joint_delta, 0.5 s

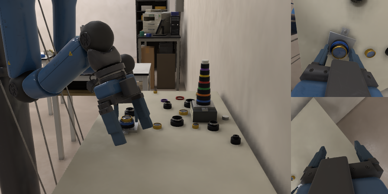R joints 30 -8 132 0 -100 0, 395 -399 207, 36 -21 -91, -50 -87 0, 94. L joints -28 -15 112 0 -97 125, 311 94 42, -1 0 -100, 99 13 -1, 67. Torso joints 760. Base. Camera 468 -1015 480, -7 95 -30, 100 7 -1

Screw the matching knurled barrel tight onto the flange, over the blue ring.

L530498546500456503507 B500500500
